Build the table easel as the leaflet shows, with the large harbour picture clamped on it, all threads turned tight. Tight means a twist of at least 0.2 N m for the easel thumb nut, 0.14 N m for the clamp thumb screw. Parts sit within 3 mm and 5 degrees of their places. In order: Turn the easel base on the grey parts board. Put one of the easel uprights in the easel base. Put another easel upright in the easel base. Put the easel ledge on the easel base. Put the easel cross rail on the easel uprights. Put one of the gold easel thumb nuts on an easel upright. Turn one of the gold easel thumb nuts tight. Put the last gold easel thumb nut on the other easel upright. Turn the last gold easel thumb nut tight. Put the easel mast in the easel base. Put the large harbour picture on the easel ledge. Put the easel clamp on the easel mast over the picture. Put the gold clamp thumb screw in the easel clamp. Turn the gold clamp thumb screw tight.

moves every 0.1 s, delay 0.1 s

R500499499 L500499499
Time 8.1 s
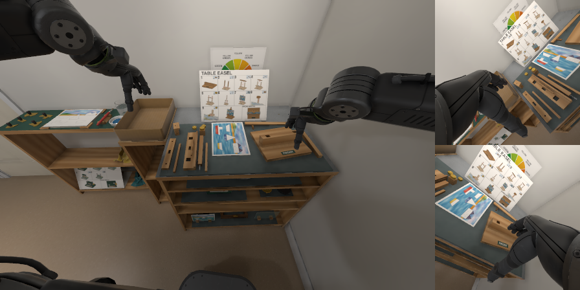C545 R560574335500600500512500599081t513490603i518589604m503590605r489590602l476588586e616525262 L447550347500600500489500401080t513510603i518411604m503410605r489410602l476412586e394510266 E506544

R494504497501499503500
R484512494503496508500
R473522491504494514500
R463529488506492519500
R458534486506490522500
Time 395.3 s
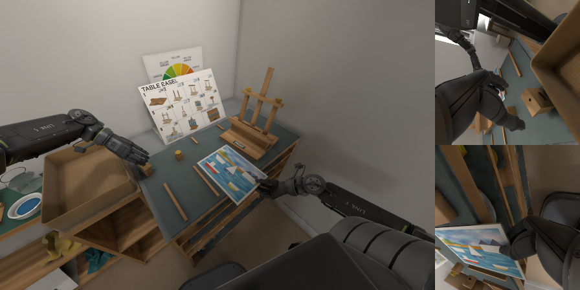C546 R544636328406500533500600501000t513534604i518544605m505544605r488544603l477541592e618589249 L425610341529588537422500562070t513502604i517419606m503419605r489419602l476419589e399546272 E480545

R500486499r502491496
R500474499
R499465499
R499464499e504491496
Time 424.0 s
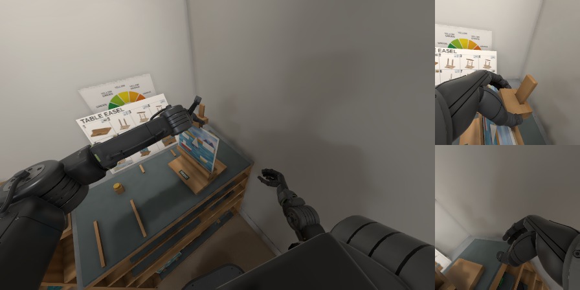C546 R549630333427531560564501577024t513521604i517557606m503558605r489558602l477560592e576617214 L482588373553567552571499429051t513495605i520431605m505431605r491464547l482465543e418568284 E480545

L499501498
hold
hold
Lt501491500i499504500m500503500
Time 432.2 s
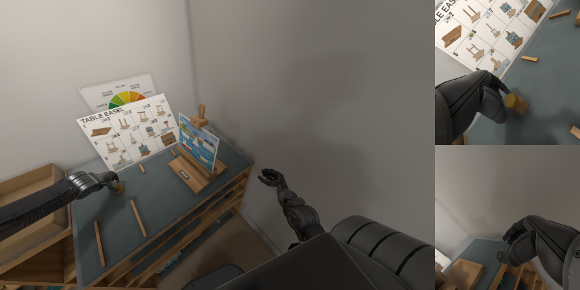C546 R549630333427531560564501577024t513521604i517557606m503558605r489558602l477560592e576617215 L388650333500600500531500405023t513485605i513437605m505463563r492466555l482467551e382573245 E480545

Lt500495500i500505500
Lt500496500i500505500
Lt500496500i500505500
Lt500495500i500505500
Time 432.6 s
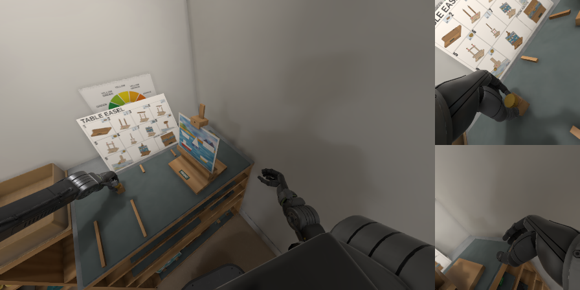C546 R549630333427531560564501577024t513521604i517557606m503558605r489558602l477560592e576617215 L388650333500600500531500405015t513480605i513442606m505463563r492466555l482467551e382573245 E480545

Lt500495500i500506500
Lt500499499i500502499l500500499
Lt500493498i501508498m500500499
Lt501487497i502513496m500500497r500500497l501500498
Lt501484496i502515495l501500498
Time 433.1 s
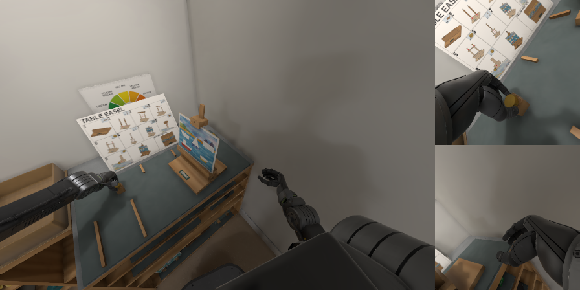C546 R549630333427531560564501577024t513521604i517557606m503558605r489558602l477560592e576617215 L388650333500600500531500405011t513478604i513444605m505463561r492466554l482467549e382573245 E480545

L501497499t501485496m500500497
L500488499t501485496i502516495m500500497r500500498l501500498
L500476499r500500498
L500466500m500500497r500500498l500500498
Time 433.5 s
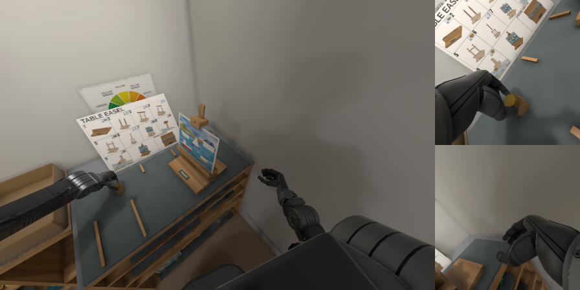C546 R549630333427531560564501577024t513521604i517557606m503558605r489558602l477560592e576617215 L388647333500600500531500405011t513478605i513445605m505463558r492466551l483467547e381571244 E480545

L501461499
L501462499m500500498r500500498l500500498
L501465499m500500498r500500498e495482495
L501476499
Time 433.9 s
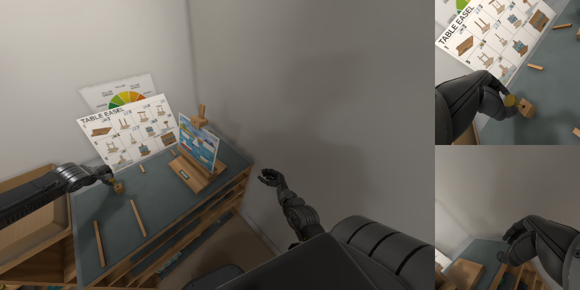C546 R549630333427531560564501577024t513521604i517557606m503558605r489558602l477560592e576617215 L388635333500600500531501405011t513478605i513445605m505463555r492466549l482467545e379567242 E480545

L501486500m500500498r500499498l500499499
hold
hold
hold
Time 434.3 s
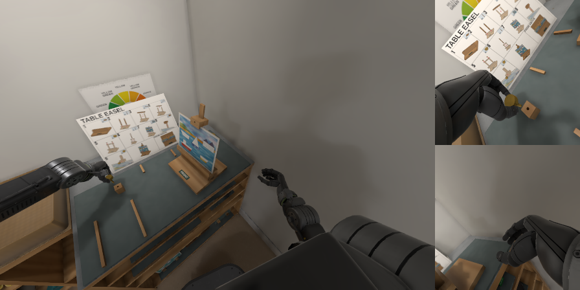C546 R549630333427531560564501577024t513521604i517557606m503558605r489558602l477560592e576617215 L388633333500600500531500405011t513478605i513445605m505463553r492465548l482466544e379564241 E480545

Lm500499499r500499499l500499499
L502498499501501499500
L508494501504503499500
L516489503509507499500
L526483505514511499500
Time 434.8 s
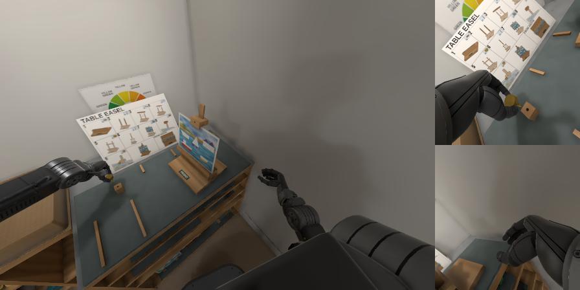C546 R549630333427531560564501577024t513521604i517557606m503558605r489558602l477560592e576617215 L390632334501600503529503404012t513478605i513445605m505462552r492464547l482465543e379564241 E480545

L532480506517514499500
L536477507519515498500
L537477507520515498500
L538477508520516497500
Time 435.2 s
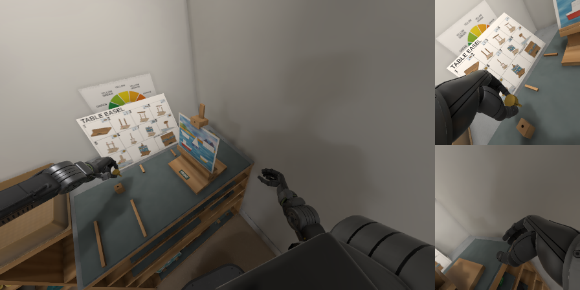C546 R549630333427531560564501577024t513521604i517557606m503558605r489558602l477560592e576617215 L400625337504598522515521403012t513478605i513445605m505462552r492464547l482465543e377566237 E480545

L538478508520516497500
L538477508521516497500
L537477508521516498500
L537477508521516498500
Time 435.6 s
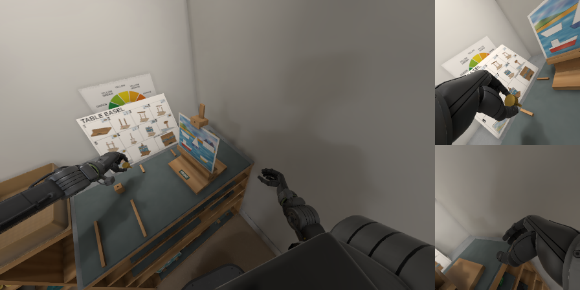C546 R549630333427531560564501577024t513521604i517557606m503558605r489558602l477560592e576617215 L412618340512590541500541409012t513478605i513445605m505462552r492464547l482465543e378570234 E480545

L537477508521516498500
L537478508521516498500
L536478508521516498500
L536478509520516498500
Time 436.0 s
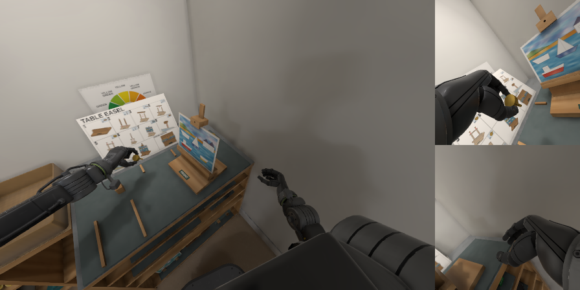C546 R549630333427531560564501577024t513521604i517557606m503558605r489558602l477560592e576617215 L424611344522579557486560421012t513478605i513445605m505462552r492464547l482465543e379577234 E480545

L536478509520516497500
L536478509520516497500
L536478509521516497500
L536478509521516498500
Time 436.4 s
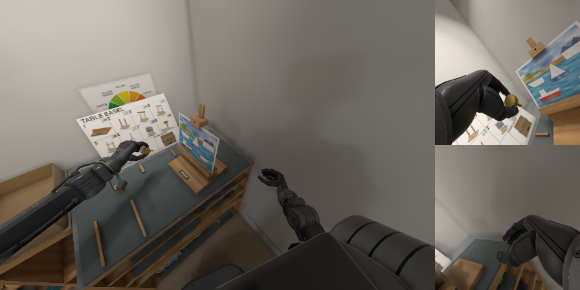C546 R549630333427531560564501577024t513521604i517557606m503558605r489558602l477560592e576617215 L435604347535565567475576439012t513478605i513445605m505462552r492464547l482465543e384587236 E480545

L536479510521515498500
L536479510521515498500
L536479510521515498500
L537478510521516498500
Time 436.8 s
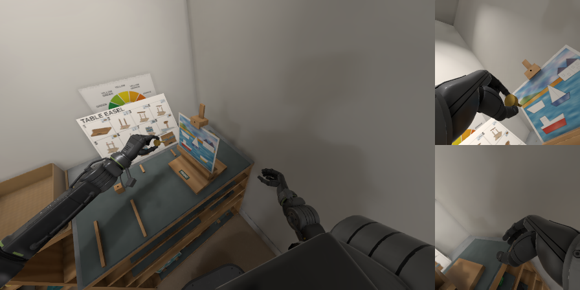C546 R549630333427531560564501577024t513521604i517557606m503558605r489558602l477560592e576617215 L447597350548549573469587462012t513478605i513445605m505462552r492464547l482465543e391595242 E480545

L537478510521516498500e530519528
L536478510520516497500e531516531
L536479510520515497500
L534482511517514498500
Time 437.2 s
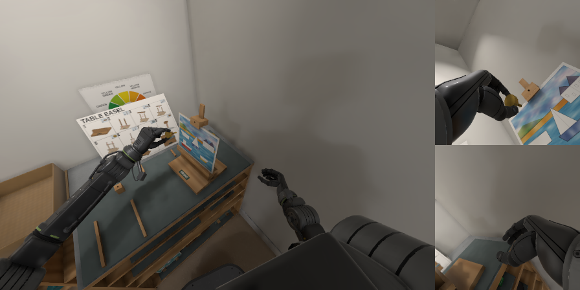C546 R549630333427531560564501577024t513521604i517557606m503558605r489558602l477560592e576617215 L458590354561531572467594488012t513478605i513445605m505462552r492464547l482465543e400600251 E480545

L531485512515511498500
L527491514510508499500
L524496514507505499500
L517499511t500484495
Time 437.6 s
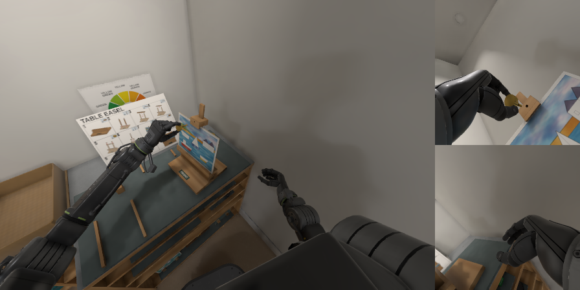C546 R549630333427531560564501577024t513521604i517557606m503558605r489558602l477560592e576617214 L467586358569521569468595504012t513478605i513445605m505462552r492464547l482465543e408601260 E480545

hold
hold
hold
hold
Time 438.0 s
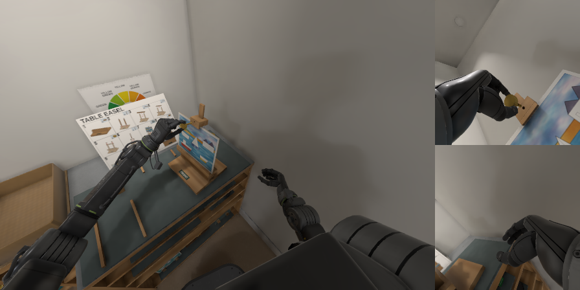C546 R549630333427531560564501577024t513521604i517557606m503558605r489558602l477560592e576617214 L470586360570519569468595506012t512478604i513445605m505462552r492464547l482465543e411601262 E480545

hold
L500499499
L499499499
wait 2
L502499502498500502500
L505500505497500503500
L507500507497500503500
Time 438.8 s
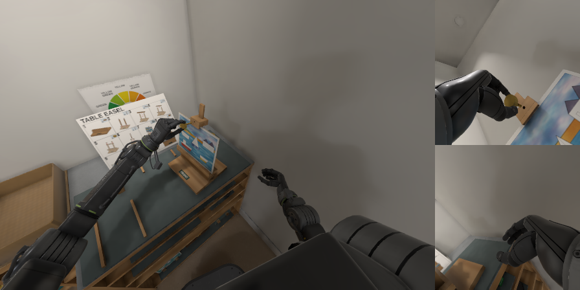C546 R549630333427531560564501577024t513521604i517557606m503558605r489558602l477560592e576617215 L470586360570521568467594504012t512478604i513445605m505462552r492464547l482465543e411600263 E480545

L507501506
L508501506
L508502506
L509502508
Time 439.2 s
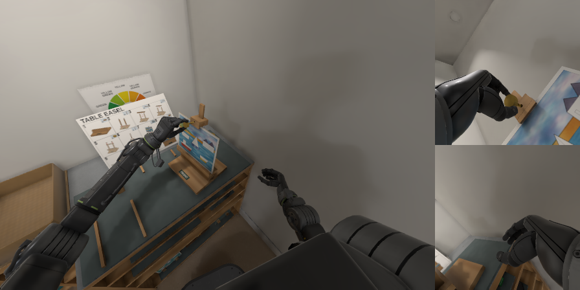C546 R549630333427531560564501577024t513521604i517557606m503558605r489558602l477560592e576617214 L472587362569523568466594503012t512478604i513445605m505462552r492464547l482465543e412599265 E480545

L511503509
L510503509
L509502508
hold
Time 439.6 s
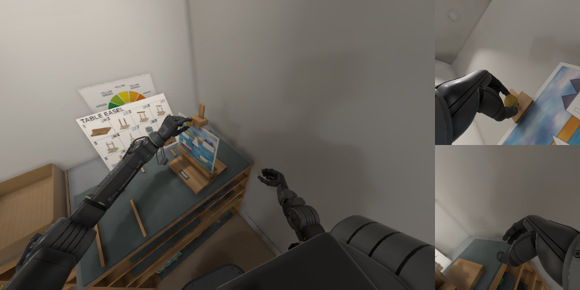C546 R549630333427531560564501577024t513521604i517557606m503558605r489558602l477560592e576617214 L475588365569523568466594503012t512478604i513445605m505462552r492464547l482465543e416599268 E480545

Lt502484496i502515496
hold
hold
hold
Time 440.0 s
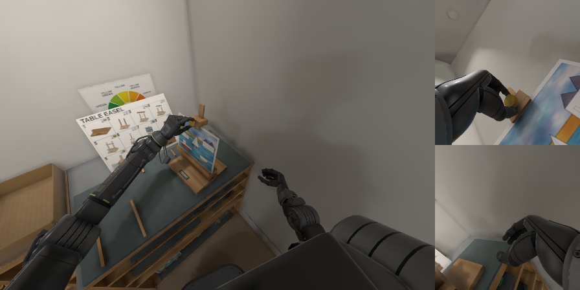C546 R549630333427531560564501577024t513521604i517557606m503558605r489558602l477560592e576617214 L476588367569524568466594503012t512478605i512445606m505462552r492464547l482465543e417599269 E480545

R491495512499498497500t500497501i500503500m500503500r500503500l500503500 L500500499510504510500t502482494i503518494
R481491527498495495500t500492501i500508500m500508500r500508500l500508500 L500500499519507520500t503478492i504521492
R470486543496492492500t500493500 L500500499528510529500t503477492i504522492
R464483553496491490500 L500500499531511533500t502478492i504522491
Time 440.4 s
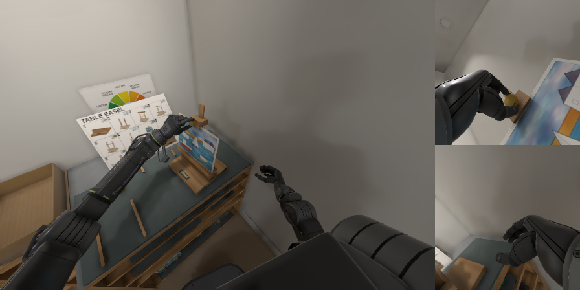C546 R543628342425536556560500580038t513514605i518564606m503565605r489566603l477567592e575622223 L476588367569524568449583523011t513477604i514445606m505462552r492464547l482465543e417595272 E480545

R461480558495490488500 L500500499532512534500
R459479560495489488500 L500500499532512534500
R459479561495489488500 L500500499532512534500
R459479562495489488500 L500500499532512534500
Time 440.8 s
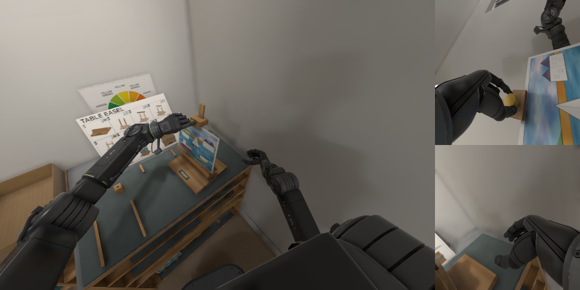C546 R532623358424547546551498586039t513514604i518565606m503566605r489566602l477567592e573628248 L477588366569524568432552551010t511476604i518445606m505462552r492464547l482465543e418585278 E480545

R458478562495489487500e487491594 L500500499533512534500t506479493
R458478562495489487500e483484592 L500500498533512534500
R458478562495489487500e478476588 L500500499533512534500t508479493i499523491
R458479561495489487500e475469584 L500500499532512534500
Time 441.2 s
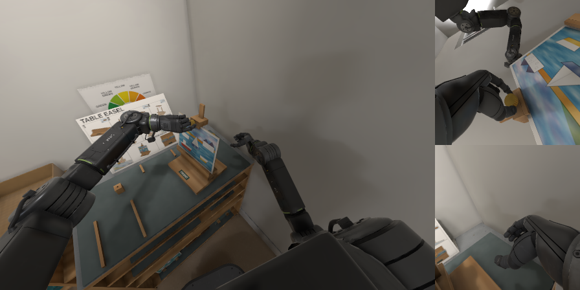C546 R519618377427559534540497592039t513514604i518565606m503566605r489566602l477567592e569625277 L477588366569524568429504570010t511476604i519445606m505462552r492464547l482465543e418576281 E480545

R458478562495489488500e470462580 L499500499532512534500
R457479562495489488500e466456576 L499501499532512534500t509478492i495523490
R456478562495489487500e461449572 L499502499533511534500t511478492
R455476559495488487500e462438569 L499502499533511534500
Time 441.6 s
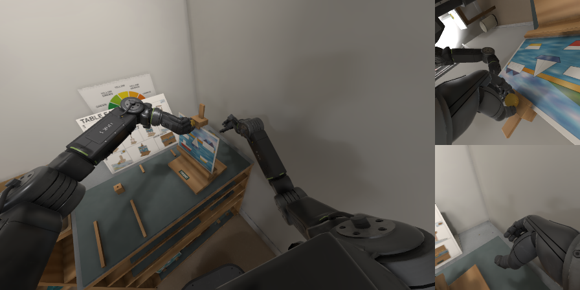C546 R506612396431569521528498596039t513514604i518565606m503566605r489566602l477567592e559612301 L477588366569525568445456571010t510476604i521446606m505462552r492464547l482465543e415568282 E480545

R456472554496485486500e464428563 L499501499533512534500t513477492
R458468546497483485500e466420556 L499501499532512534500
R465465533499481485500e469424544 L499501499532512534500
R472463519501480485500e472434531 L499501499532511533500
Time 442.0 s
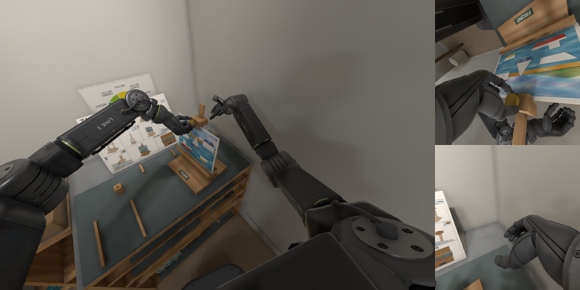C546 R493604411440580507511500599039t513514604i518565606m503566605r489566602l477567592e549590319 L477588366568525569477418553011t516479605i520447606m505462552r492464547l482465543e412562281 E480545

R480462502502479486500e482449520 L499501499533511533500
R486462489503478487500e494462513 L499501500532511532500
R491462477503477488500e506475507 L499500500526509526500
R496462468504476489500e518481506 L500500500518507518500t503481494i497520492
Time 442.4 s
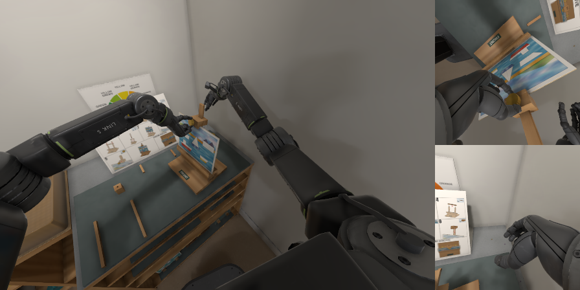C546 R489593410452588496488498599040t513514604i518565606m503566605r489566602l477568592e546577324 L476589366568525569512403522012t519479605i520447606m505462552r492464547l482465543e409556279 E480545

R499463462504476490500e526482506 L500499499510504510500t501494499i498506499
R500463459504475490500e528479505 L500499499502501502500t499500500i500499500
R500464458504475490500e527475505 L500499499486495486500t499501500i500499500
R500464457503475490500e524471504 L500499499470489470500t500502500i502499500
